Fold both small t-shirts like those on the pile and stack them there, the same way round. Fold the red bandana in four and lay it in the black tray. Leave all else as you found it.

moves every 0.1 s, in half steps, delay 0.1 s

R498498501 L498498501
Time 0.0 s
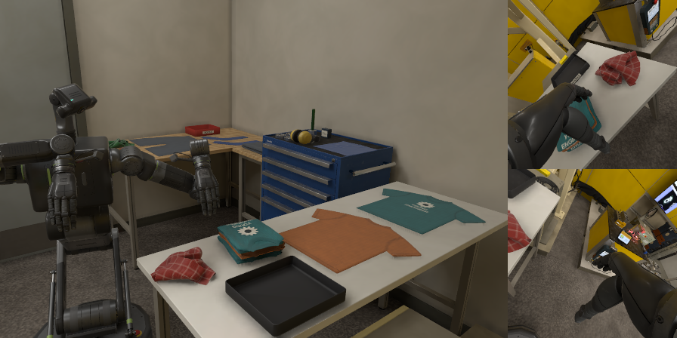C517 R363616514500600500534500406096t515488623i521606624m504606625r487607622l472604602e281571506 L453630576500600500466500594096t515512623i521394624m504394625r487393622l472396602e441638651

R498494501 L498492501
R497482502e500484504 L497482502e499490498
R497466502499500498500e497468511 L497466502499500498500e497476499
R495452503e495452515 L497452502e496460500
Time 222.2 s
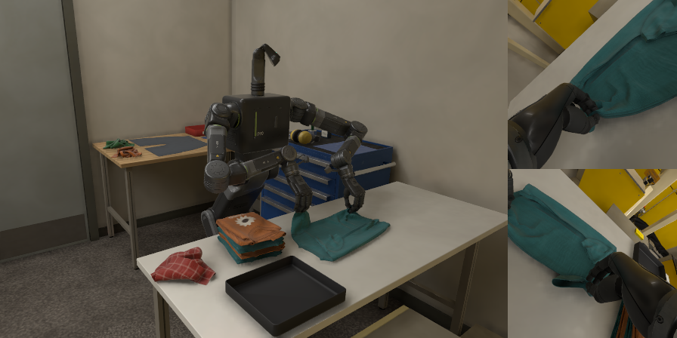C517 R550641602493599508562511422000t516544622i522558625m504555624r487553622l472555609e467602584 L607655634493599508440490579000t517458623i521443625m504445625r487449622l473447610e629587720

R532474463505498504500 L507488492505498504500
R534478459504498502500 L507490492506498503500
R536480459504496502500 L507490489506498503500
R536486459505496504500 L507492489505498504500
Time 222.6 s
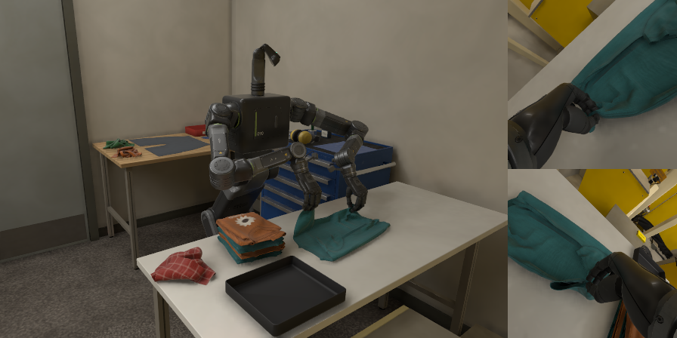C517 R557636594490599511563515424000t516544622i522558625m504555624r487553622l472555609e472599582 L609653633490599512439485578000t517458623i521443625m504445625r487449622l473447610e629586718

R536490459505498504500e528478493 L507494489505498504500
R536496459505498504500 L507496492505498504500
R535500457504498502500 L507498492504498502500
R534504459504498502500 L507500492504498502500
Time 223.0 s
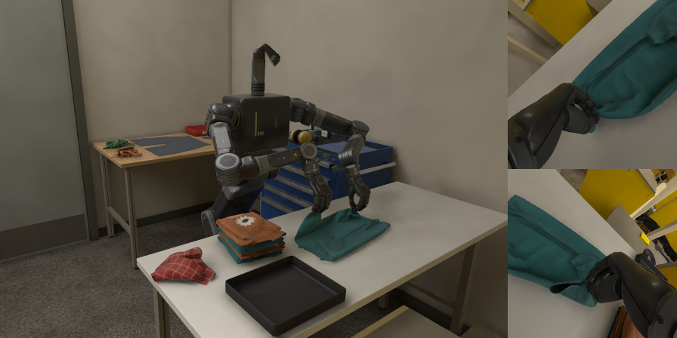C517 R565636586486598514564520425000t516544622i522558625m504555624r487553622l472555609e478595581 L610653631487598515439480576000t517458623i521443625m504445625r487449622l473447610e629585716

R533510460504498502500 L506500490505498504500
R532516463504498502500 L506500490505500504500
R530520464504498502500 L507502492505500504500
R529522467504498502500 L505504493505498501500
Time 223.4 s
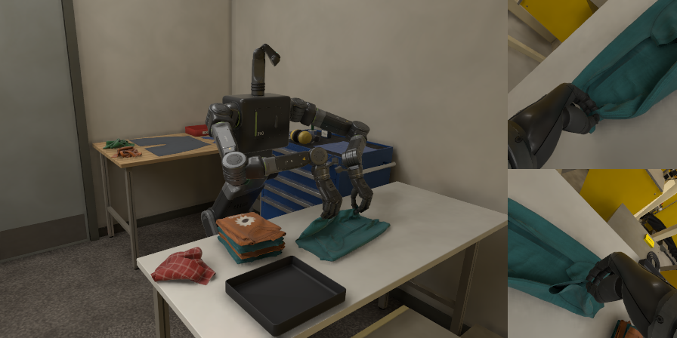C517 R571638579484597517564523427000t516544622i522558625m504555624r487553622l472555609e483594582 L612653629485597518439477576000t517458623i521443625m504445625r487449622l473447610e629585714

R526524469505498504500 L505506493505498501500
R523528471504498502500 L503506494504498502500
R520530475504496502500 L503506494505498504500
R517532477504498502500 L502506496
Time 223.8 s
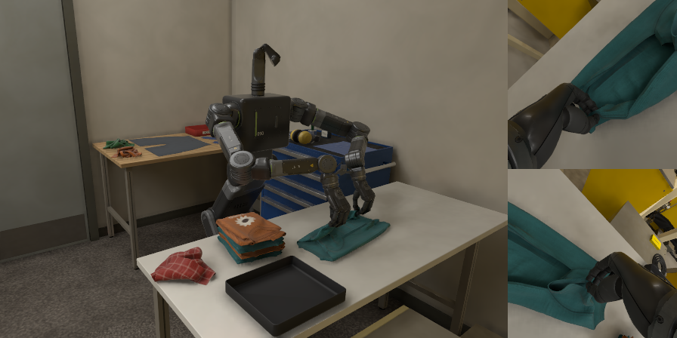C517 R577645572481596520565528429000t516544622i522558625m504555624r487553622l472555609e490594585 L613655627482596521438472574000t517458623i521443625m504445625r487449622l473447610e629586711

R516530479504498502500 L502506496504500502500
R513530483504498502500 L502508496504500502500
R513530486 L500508496504498502500
R510530490503498501500 L500506496504498502500
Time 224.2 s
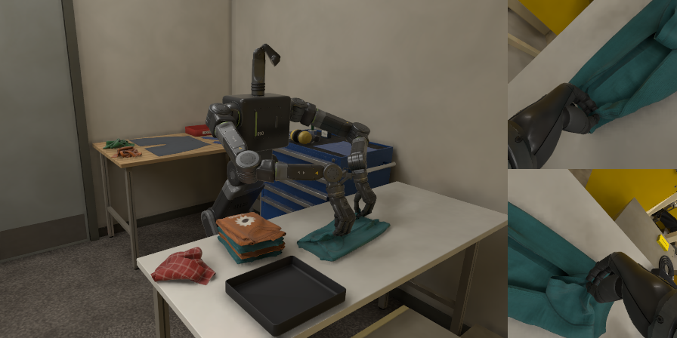C517 R580651569478595523565531431000t516544622i522558625m504555624r487553622l472555609e496595588 L614657627480595524438469572000t517458623i521443625m504445625r487449622l473447610e628587709

R506528490503498501500 L499506498504498502500
R502526492 L502506499
R503522494501500502500 L500506500501500502500
R502516496501500502500 L497504499501500502500
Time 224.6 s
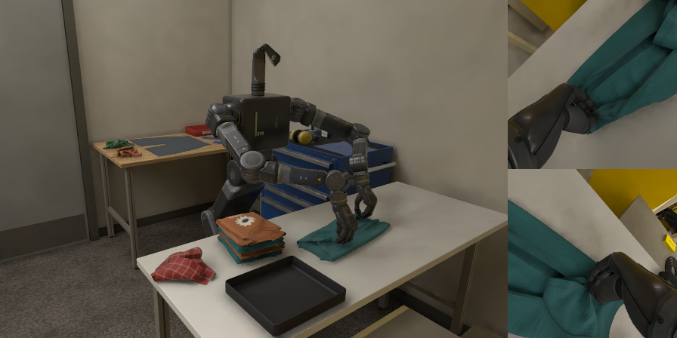C517 R581657567477594524565533432000t516544622i522558625m504555624r487553622l472555609e499595590 L614659626478594525438467571000t517458623i521443625m504445625r487449622l473447610e628587708

L497500499
hold
hold
hold
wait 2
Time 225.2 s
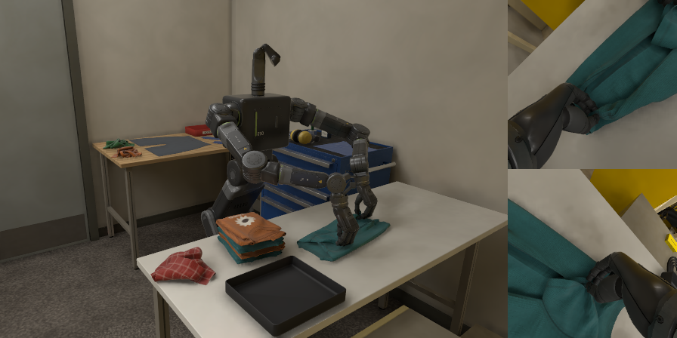C517 R582658567477594524565534432000t516544622i522558625m504555624r487553622l472555609e500595591 L614659626478594525438466571000t517458623i521443625m504445625r487449622l473447610e628588707

R497498502
L496498500
hold
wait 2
R498498501501500502500 L502498499503500501500
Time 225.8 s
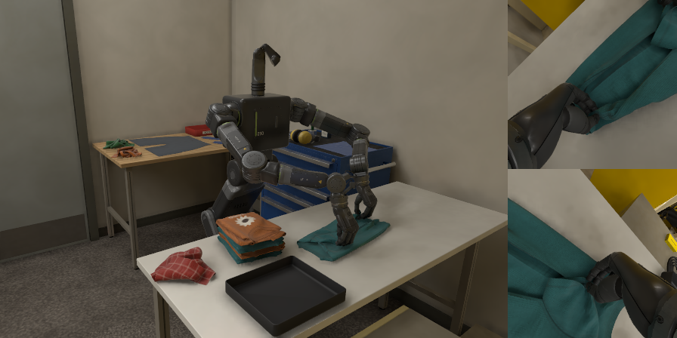C517 R582658567477594524565534432000t516544622i522558625m504555624r487553622l472555609e500596590 L614659626478594525438466571000t517458623i521443625m504445625r487449622l473447610e628588707

R500498500 L505498497505500504500
R502498499 L506496494506500506500
R501498497503500501500 L508496493506500506500
R501498497 L508496493507500505500
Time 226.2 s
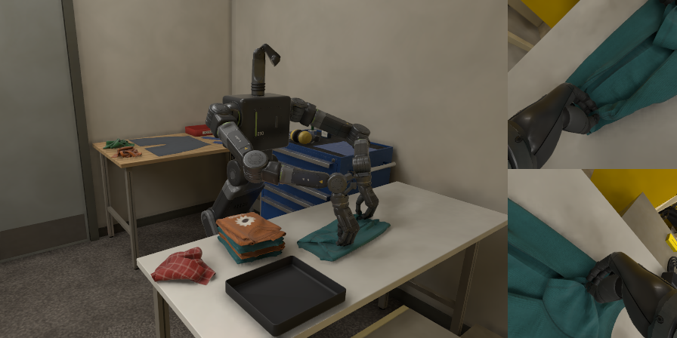C517 R582658567475594525565535433000t516544622i522558625m504555624r487553622l472555609e502595591 L615659625474592529440462570000t517458623i521443625m504445625r487449622l473447610e627587705

L509498492507500505500
R502498499501500502500 L509498492507500505500
R502498499 L509498492506500506500m500504498
R502498499 L509498495505500504500
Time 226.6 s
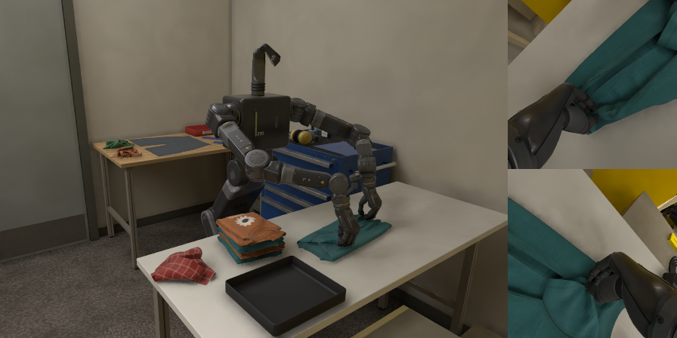C517 R583658566474593527564537433000t516544622i522558625m504555624r487553622l472555609e504594592 L618659624471590533441456568000t517458623i521443625m504445625r487449622l473447610e627587702

R499498498 L504498495505500504500e500492484
R499498498500500500500 L502496496e500492488
hold
hold
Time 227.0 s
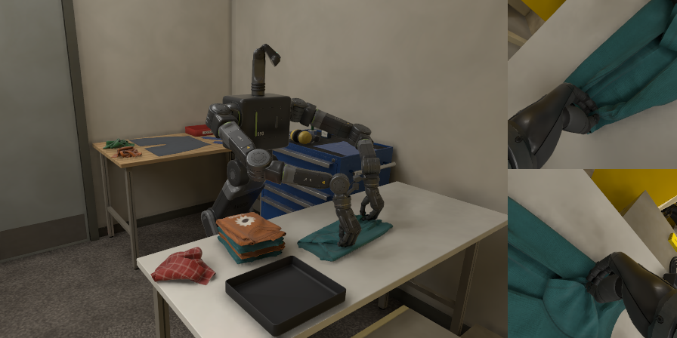C517 R583658566474593527564537433000t516544622i522558625m504555624r487553622l472555609e504594592 L619659623469588535442453567000t517458623i521443625m504445625r487449622l473447610e627586700

hold
R497496502495500496500t500509497 L497496502494500494500
R497496502491500492500t500508497i499493498m500499500 L497496502486500487500t500492497i499506497m500502499r500498500l499498500
R496496500489500488500t500504498i499495498m501500500r500502500l500502500e468510484 L498496501481500483500t499501500i499501499m500498500r500494500l500495500
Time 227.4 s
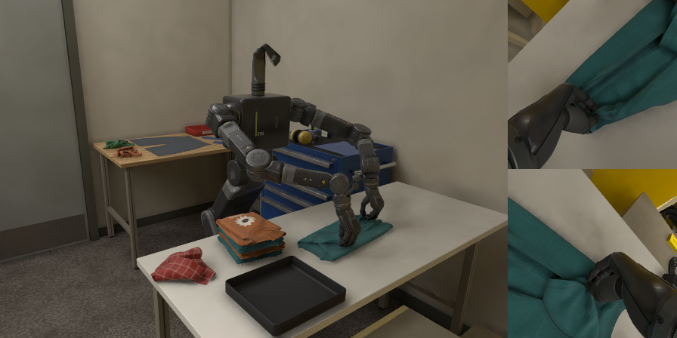C517 R583658566477594524565533432000t516544622i521558625m504555624r487553622l472555609e502595591 L619659623473591532441458569000t516458623i521443625m504445625r487448622l473447610e627586702

R497496502488500486500t499496501i499499500m500503501r500505500l500505500 L497496499481500483500t499507501i500498500m500496500r500492500l501494500
R497498499488500486500t499489502i500504500m500506501r500508500l499509500 L499496498482500485500t499511501i500495500m500493500r500492500l500494500
R499498498488500486500t499489502i500503500l500506500 L499496498482500485500t499509502i500496501m500496501l500494500
R501496497486500487500t500489502i500507501m500507501r500508500l500507500 L502496499481500483500t499508501i500494500m500494500r500494500l500494499
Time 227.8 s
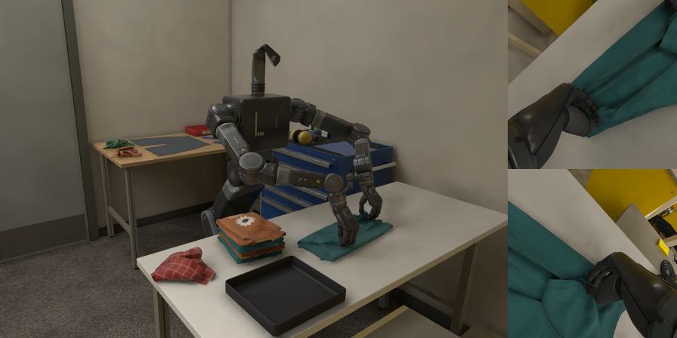C517 R584658565485598515568521430010t515535624i521560625m504560625r487560622l472563609e496597589 L619658622483597520437474573013t515467624i521439625m504439625r487439622l473439610e628587707

R501496497486500487500t500496500i500503500m500502500r500503500l501503500 L499496498481500483500t500503500i500497500m500497500r500496500l500494500
R500496500488500486500t500494500i500506500m500505500r500506500l500506500 L499494498482500485500t500505500i500495500m500495500r500494500l500493500
R501496497489500488500i500504500m500504500 L501494497482500485500i500496500
R505496493490500490500 L503496494487502489500
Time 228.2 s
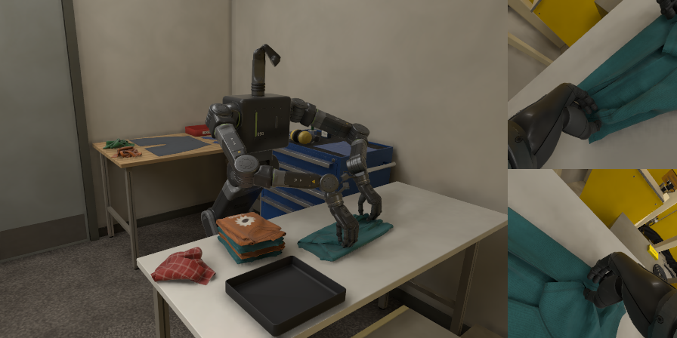C517 R585658564494600506569509428024t515528624i521567625m504566625r487567622l472569609e492599588 L620658621493600507435490575024t515473624i521434625m504434625r487433622l473431609e628588711

R509496488493500492500 L507496489491502492500t500501500
R510496485493500492500 L511494487494504494500
R511494487493498492500t500499500m500501500r500501500l500501500 L511492487494504494500m500499500l500499500
R507494492495496496500 L508490491495506496500
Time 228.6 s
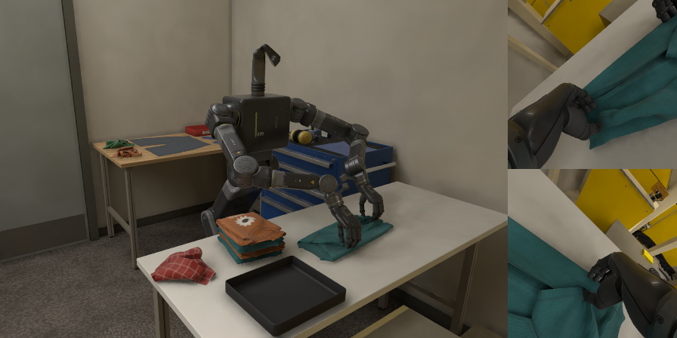C517 R587657562499600501570502428026t515526624i521567625m504568625r487568622l472570609e492600588 L623657619498600502436497577026t515474624i521433625m504433625r487432622l473430609e628589712

R503490498496492498500t500499500i500501500m500501500r500501500l500501500 L505488493495508496500t500501500i500499500m500499500r500499500l500499500
R504486502499488498500t500499500 L504486495496512498500m500499500l500499500
R502482503500486500500t500498500i500502500m500501500r500501500l500502500 L502482496499514498500t500502500i500498500m500499500r500498500l500498500e506482503
R501478502500486500500 L502478499500512500500m500499500
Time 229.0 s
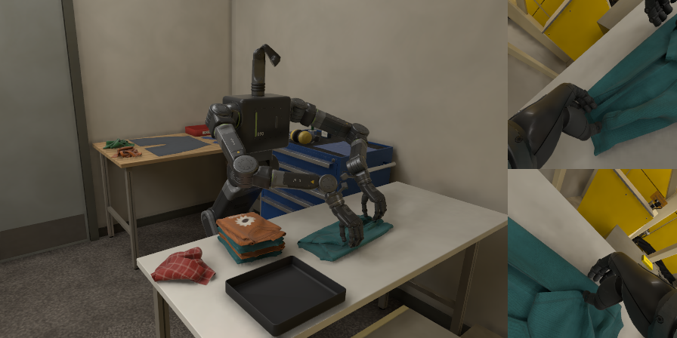C517 R588655562500600500575500433029t515525624i521568625m504569625r487569622l472571609e492599588 L624655617500600500442500582028t515475624i521432625m504431625r487431622l473429609e628587713

R501472502500486500500i500502500m500502500r500502500 L501472497500512500500t500502500i500498500m500498500
R499472503500486500500i500501500m500501500 L499472498500512500500i500499500l500499500
R500468504500488500500t500499500i500501500m500501500l500501500e496480489 L499468498500514500500t500502500i500499500r500499500l500499500
R499468505500488500500m500501500 L498470501500512500500l500499500
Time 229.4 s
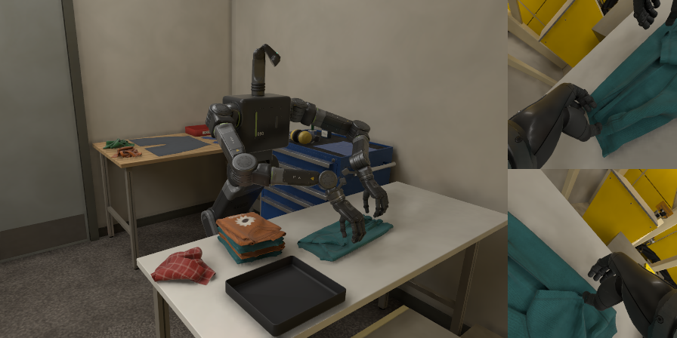C517 R589650562500600500580500441031t515524624i521570625m504570625r487571622l472572609e491596586 L625650617500600500449500586032t514477624i521430625m504430625r487430622l473427609e630584714

R498466504499488498500t500498500i500501500r500501500l500501500 L498468501500512500500i500499500m500499500r500498500l500499500
R496472505502490499500 L498472501500510500500
R496474505502492499500 L497474499500508500500
R497482502
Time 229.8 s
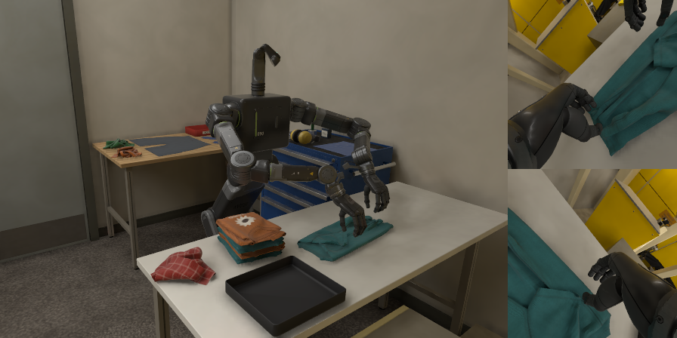C517 R589645563500600500585500447034t514522624i521571625m504571626r487572622l472573609e489593584 L625645617500600500456500590034t514477624i521429625m504429625r487428622l473427609e631581715

L497492499
hold
R498498501
hold
B504502500
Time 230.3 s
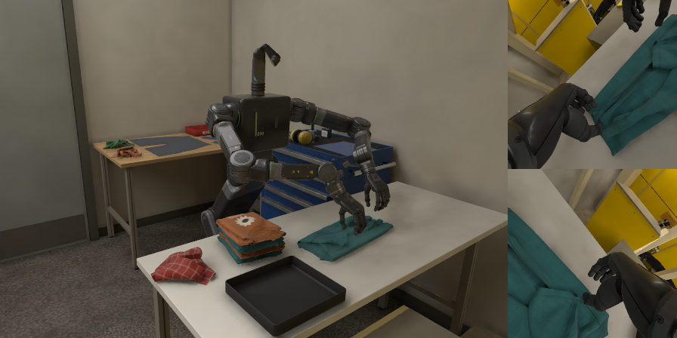C517 R589644563500600500585500447034t514522624i521571625m504571626r487572622l472573609e489593584 L625644617500600500456500590034t514477624i521429625m504429625r487428622l473427609e631580715

B514507500
B528513499
B540519499
B546522499
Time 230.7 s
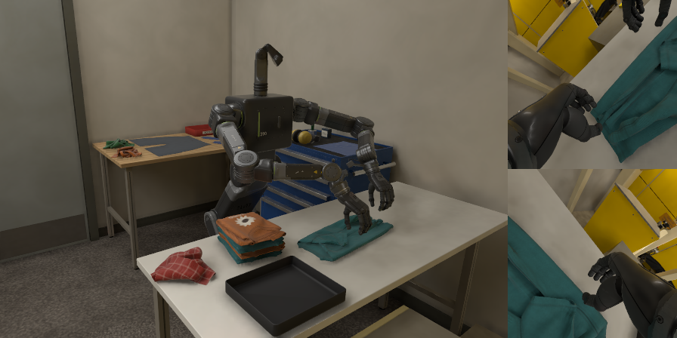C517 R597643558501600500585499447034t514522624i521571625m504571626r487572622l472573609e499593578 L633643612501600499456501590034t514477624i521429625m504429625r487428622l473427609e640581710

B544521499
B536517499
B521510500
hold
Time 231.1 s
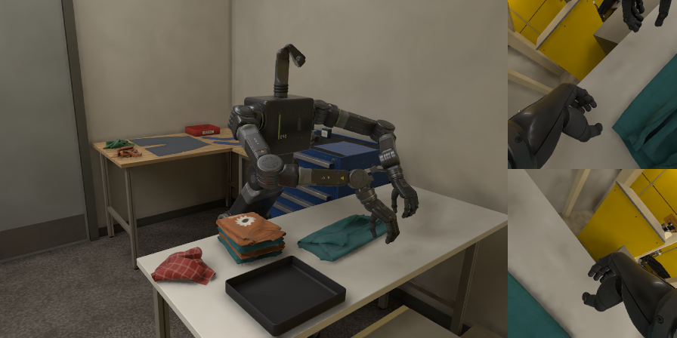C517 R615645549499600501585501447034t514522624i521571625m504571626r487572622l472573609e513593570 L650645602499600500456500590034t514477624i521429625m504429625r487428622l473427609e655580702

hold
hold
hold
hold
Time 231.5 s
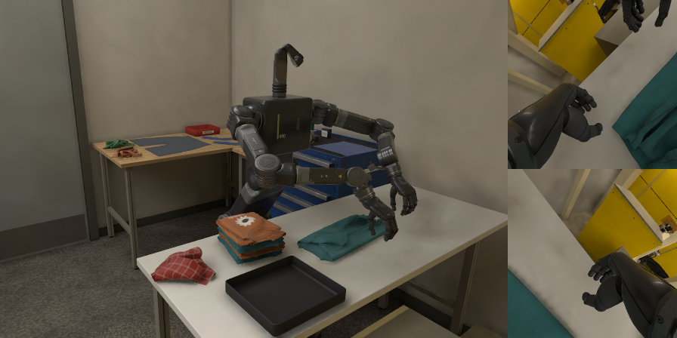C517 R612643550500600500585500447034t514522624i521571625m504571626r487572622l472573609e513593570 L648644604501600500456501590034t514477624i521429625m504429625r487428622l473427609e655580702

hold
hold
hold
hold
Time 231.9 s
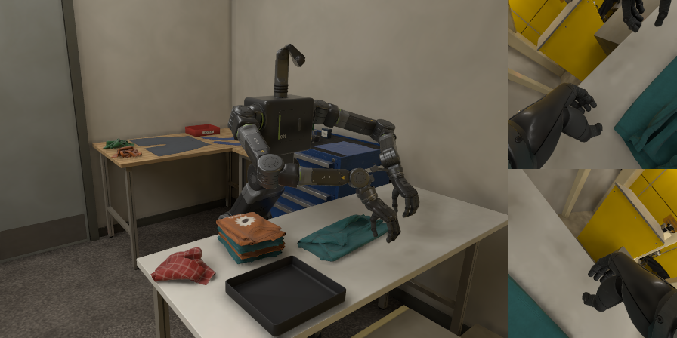C517 R613644549500600500585500447034t514522624i521571625m504571626r487572622l472573609e513593570 L649644603500600500456500590034t514477624i521429625m504429625r487428622l473427609e655580702

hold
hold
R501496506500496500500 L494498506500506500500
R504494514500490500500m500501500l500501500 L491496512500510500500l500499500
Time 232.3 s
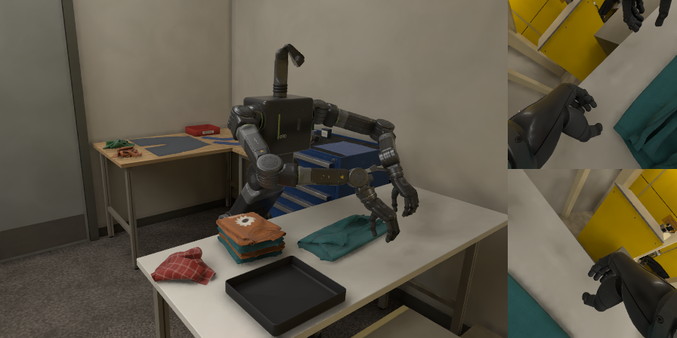C517 R613644550500600500585500447034t514522624i521571625m504571626r487572622l472573609e513593570 L649644603500600500457500590034t514477624i521429625m504429625r487428622l473427609e655580702

R505492520500486500500 L488496519500514500500
R506494522500486500500 L486494520500516500500
R507494524500486500500 L484496521500518500500
R507496524500484500500i500501500r500501500 L484496521500518500500t501501500i500499500
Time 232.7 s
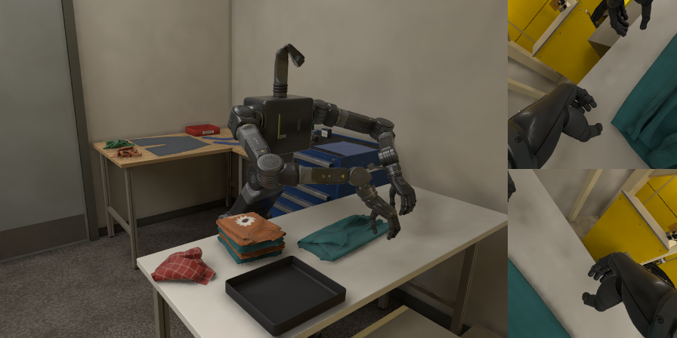C517 R615643554500600500590500456035t514522624i521571625m504572626r487572622l472574609e514593571 L646644607500600500467500595034t514478624i521429625m504429625r487428622l472426609e656579706

R508496526500482500500 L484496521500520500500
R509496527499482498500 L482496522500522500500
R509494532500482500500 L483496523500522500500
R509496532500480500500t501499500m500501500l500501500 L482496524500522500500m500499500l500499500
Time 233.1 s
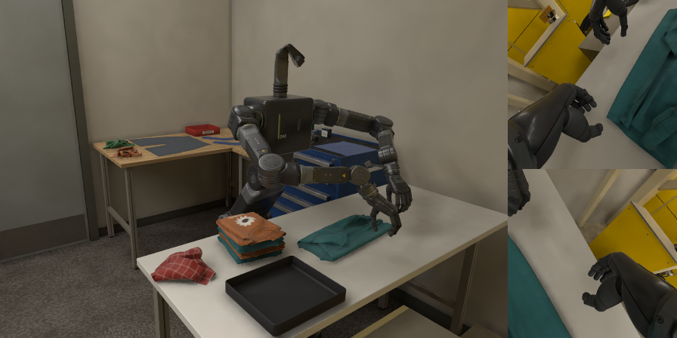C517 R617643559500600500594500467035t514522624i521572625m504572626r487573622l472574609e515593571 L643644611500600500481500598035t515478624i521428625m504429625r487428622l472426609e656577711

R511494535500478500500 L482496524500524500500
R513496534502480499500i500501500 L481496523500524500500r500499500
R515496538502480499500 L481496523500524500500
R513498539500478500500t500499500r500501500 L480496521500526500500
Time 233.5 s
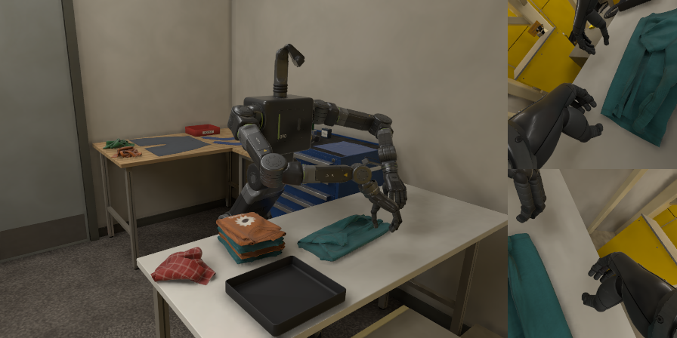C517 R619642565500600500598500479037t515521624i521573625m504573626r487573622l472575609e517593572 L641643616500600500495500600036t515478624i521428625m504428625r487427622l472425609e656576714

R513498539500476500500 L478496522500528500500
R514496540500478500500l501501500 L480498521500526500500t500501500i500499500m500499500
R515496542500478500500 L480498521500526500500
R516498544500476500500l500501500 L480498521502526499500
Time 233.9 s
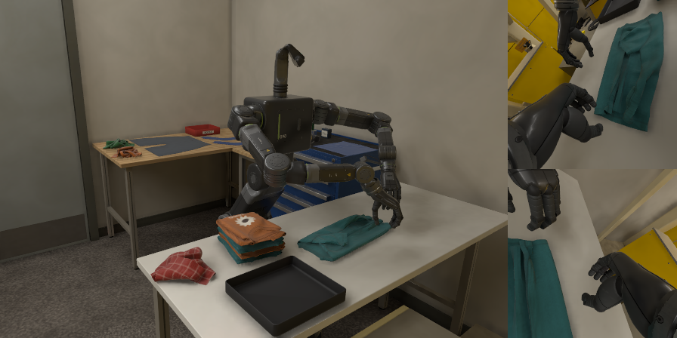C517 R623642574500600500600500497037t515521624i521573625m504573626r487574622l473576609e521593574 L637643620500600499516501599037t515479624i521427625m504427625r487427622l472425609e656574718

R517498546500476500500 L479498519500528500500
R519500549501476497500m500501500e526496513 L478498517500528500500t500501500r500499500l500499500
R521500553501478497500 L479498516500528500500
R522502554500478500500 L478498517500528500500
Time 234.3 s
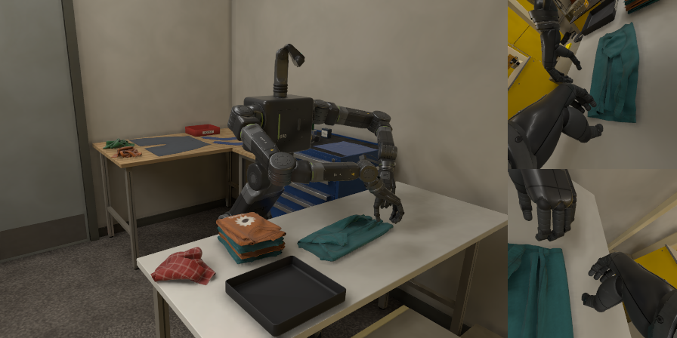C517 R627642584500600500599500513038t515521624i521573625m504574626r487574622l472576609e525593576 L633643624500600500535500594038t515480624i521427625m504427626r487426622l472424609e656573719

R524502558500476500500 L478500517500526500500
R523504556500476500500t500499500i500501500r500501500 L479502516500526500500i500499500
R523506556500478500500 L478504515503526501500
R521508553500478500500 L477506513503526501500
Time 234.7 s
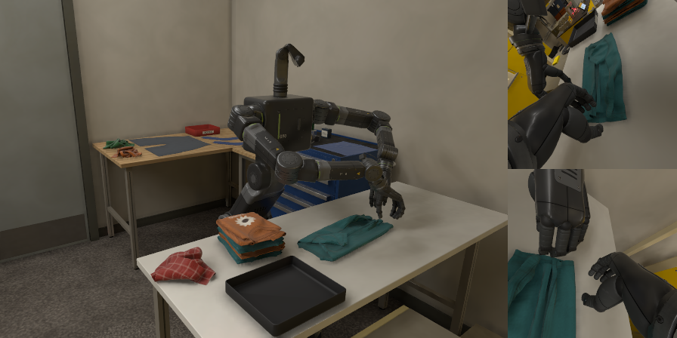C517 R632644595500600500596500529039t515520624i521574626m504574626r487574622l472576609e532593582 L629644627500600500551500586038t515480624i521426625m504427626r487426622l472424609e656573720

R520510551500478500500e535494524 L476508511500526500500e502500492
R517510546502478499500l500501500e532484519 L479510512500524500500m500499500l500499500
R514510540499480498500e530480515 L482510508500524500500
R513510534499480498500e527484519 L482510508500524500500
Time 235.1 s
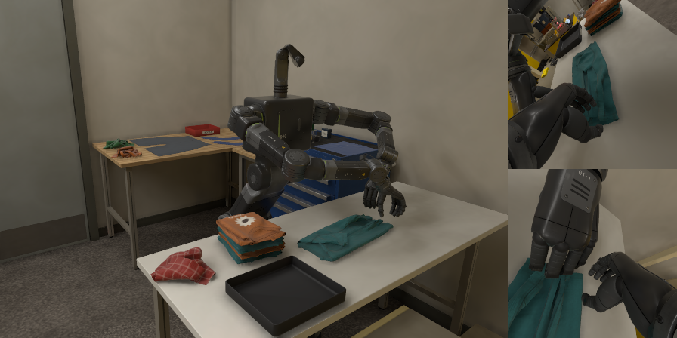C517 R637646604500600500590500543039t515520624i521574626m504574626r487575622l472577609e539591586 L625646629500600500565500576039t515480624i521426625m504426626r487426622l472424609e656573718

R508514530500482500500e525492520 L483512507500522500500
R505518525500484500500e521496520 L485514506500520500500
R502528520500488500500e517502522 L488522503500518500500
R501540513500492500500e515510526 L488532503500516500500
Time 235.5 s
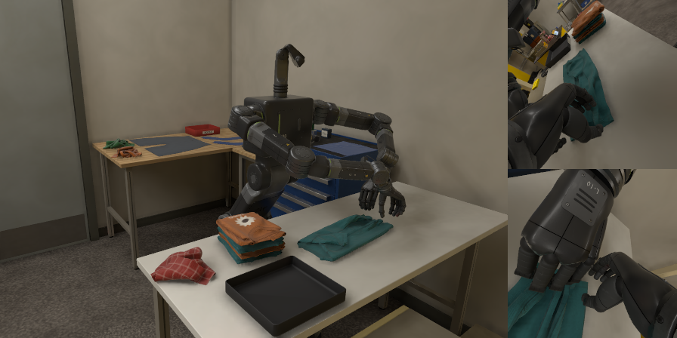C517 R638650610500600500585500553039t515520624i521574626m504574626r487575622l472577609e543590589 L623650630500600500576500565039t515480624i521426625m504426626r487426622l472423609e656576715

R500544507e512518525 L492542502500510500500
R498542504e508520523 L495546503
R498538501e507518521 L497544502
R497532499 L498538501
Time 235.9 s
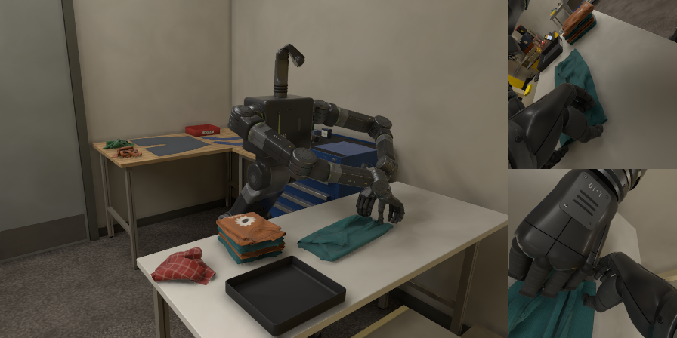C517 R639659610500600500584500554039t515520624i521574626m504574626r487575622l472577609e544593594 L622659631500600500578500562039t515480624i521426625m504426626r487426622l472423609e655580713

R497520502 L497524499
L498510501
hold
hold
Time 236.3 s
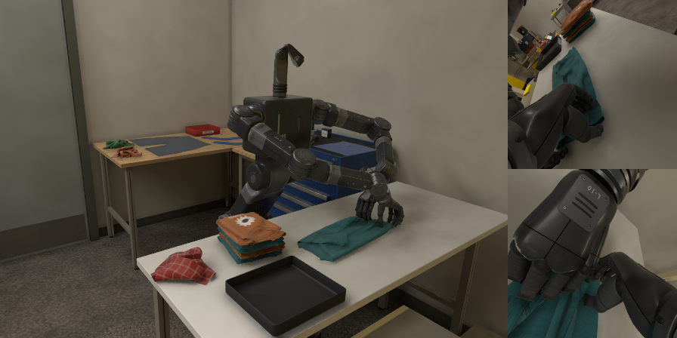C517 R639661611500600500584500554039t514520624i521574626m504574626r487575622l472577609e545594595 L622661630499600499579501562038t515480624i521427625m504427624r487426622l472423609e655581712

Rt502500501 L502510503499502503500i500498500m500498502
R496506498502500499500 L502510503495502507500m500497502
Rt502500501 L502510503494500510500
Rt502502501i500498500m500498500r500498500l500498500 L502510503494498510500t500499500i500500501m500500502r500501500l500502500
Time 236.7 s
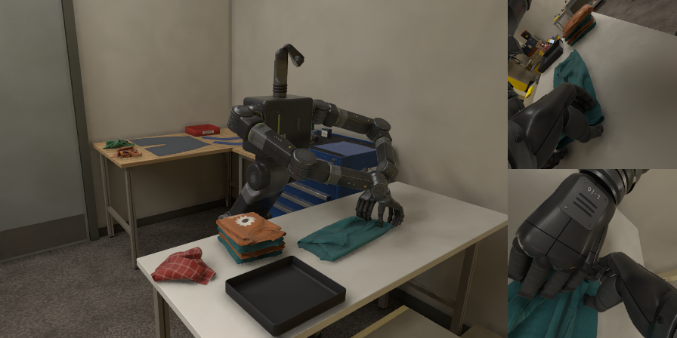C517 R639661611500600500584500554040t514519624i521574626m504574626r487575622l472577609e545594595 L622661630495600495579507561038t515480624i521426625m504427624r487426622l472423609e654582714

R494506497t501505499i500497499m500498499r500493500l500493500 L498508501t500495499i500502500m500500501r500505500l500506500
R493506495t501503500i500498500m500497500r500497500l500499500 L496510500499500503500t501489498i500505499m500502499
R493506495t501504499i500499500m500499500r500495500l500496500 L494510497t502482497i500508499m500504499r500504500
R493506495t502510498i500496499m500498499l500496500 L494508497t501486498l500502500
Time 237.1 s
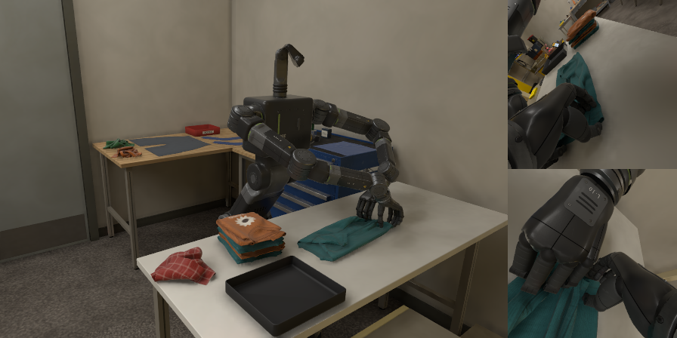C517 R638661610500600500584500554035t514522624i521572625m504571625r487570622l472573609e544594595 L621661630492599493578511561025t516470623i521431625m504429624r487431622l472429609e654583715

R491506496t502518496i500491498m500496498 L495506499t501487497i499508499m500504500r500503500l500502500
R492506498t502519496i500491498m500495499r500498500 L495506499t500490497i499508498m500504500r500504500l500504500
R494504497i500493499m500496500r500498500l500498500 Li500507498m500504500r500505500l500505500
R494502497t501508498i500495499m500496500r500497500l500497500 L495504499t500495499i500505499m500504501
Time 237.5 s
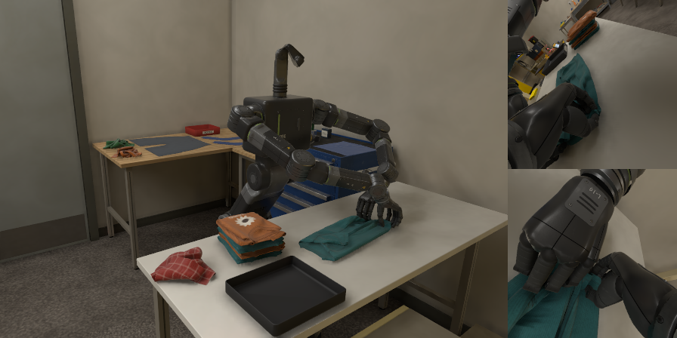C517 R637662610500600500584500554010t516540620i521562623m504566624r487566622l472568610e543595594 L620661629492599493578511561005t516457619i521439623m504435623r487435622l472433609e654584714

R493500495t501506498i500495499m500495499r500496500l500496500 Li500504499r500503500l500503500
R493500495r500496500l500496500 L495504499t500496499i500504499m500503501l500502500
R493500495t500504499i499495499m500496499r500497500l500497500 L495504499i500505499r500503500l500503500
R491500496t500504499r500497500l500497500 L495504499t501495498m500503500
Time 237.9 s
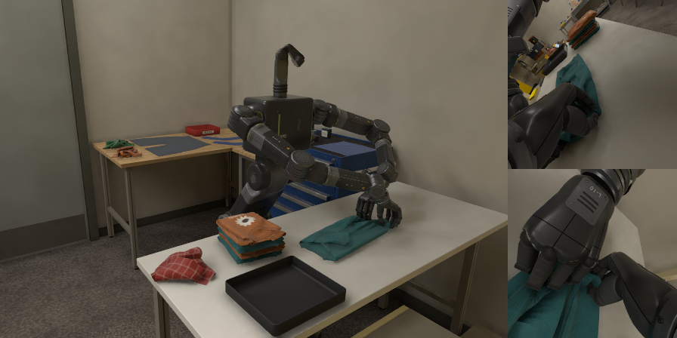C517 R636662609500600500584500554003t516543620i521560623m504562623r487562622l472564610e542595593 L620661629492599493578511561001t516456620i521441623m504439623r487439622l472437609e654584713

R491500496t500505499m500497500 L495504499i500505499r500502500l501502500
R493500495i500495499 L492506498t501494498
R493500495t501506499i500494499m500497500r500498499l501498500 L492504498i500505499m500501501r500501500l500501500
Rt501506498 Lt500493498m500501501r500501500l500501500
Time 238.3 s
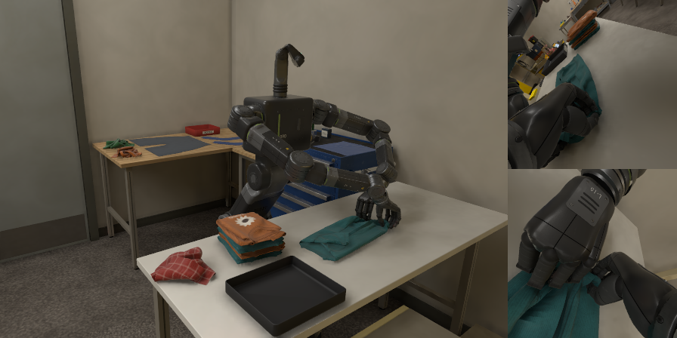C517 R635662609500600500584500554002t516544620i520560624m504561624r487559622l472561610e541595591 L619661628492599493578511561001t516457620i521441624m504441622r487441621l473439609e654584713

R494502497i500492498m500496499r500498500l500498500 L495504499i499506498m500501501r500501500l500502500
Rt501507497r500498500l500498500 Lt500492497m500501501r500501500
Rm501496499r500498500 L496506500t501491497i500507498m500501501r500501500
Rt501508497 Li500507498l500501500
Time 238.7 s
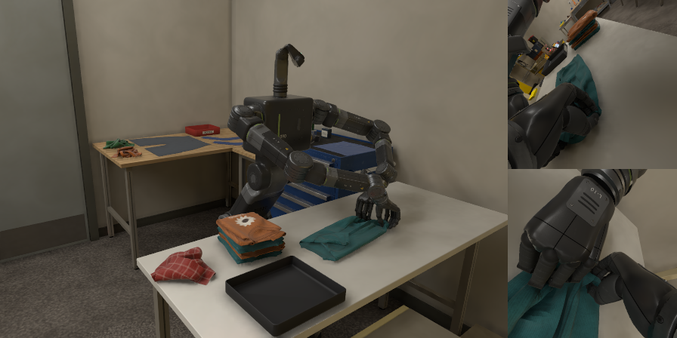C517 R635662608500600500584500554001t516544621i521559624m504559624r487557621l473559610e541595591 L619661628492599493578511561000t516457621i521441624m504442623r487443621l473441609e654584712

Ri500492497r500499500l500499500 Lm500501501r500501500
Rm500496499 Lm500502501l500501500
Rr500499500 Lt501490496m500502500r500501500
Li500508498l500501500
Rt500509497i499491498 Lr500501500
hold
Rr500499500l500499500 Li499508497m500502500r500501500l500501500
R496502498t501510496i500490497m500495499r500498500l500498500 Lt501489496
hold
Rt501511496 Lt501489496
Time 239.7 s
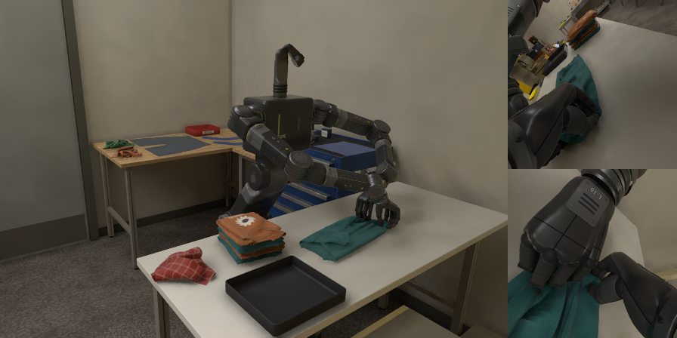C517 R635661608500600500584500554000t517543621i521559625m504558625r487555622l472556610e541595591 L618661628492599493578511561000t516457622i521442625m504443623r487444621l472443609e654584712

Rm500495498l500499500 Lr500501500
R496500498r500499500 L498504501
R495488496i499489496 L497492499
R494476494t500512495 L495478499503500498500i500509497
R494464494501498497500 L494466497m500503500
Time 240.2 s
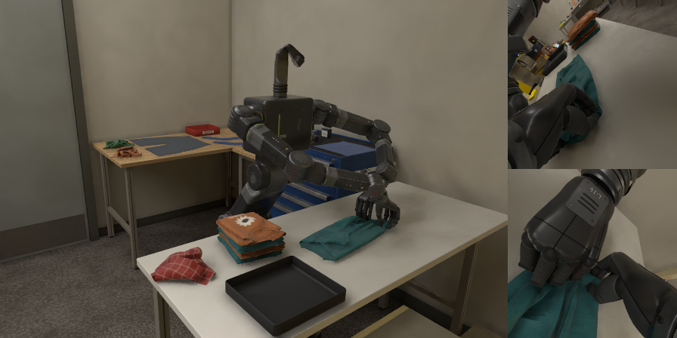C517 R635660608500600500584500554000t517543622i522558625m504557625r487553622l472555610e540594590 L618660628492599494578510561000t516457622i521442625m504442624r487445622l472443609e654583712

R493460495l500499500 L491460496502498496500t501489495
R490458494 L490456494t501488495r500501500l500501500
R490458494502500499500 L487458494502500496500
R488456491502500496500 L487456489503500498500i499510497e506480490
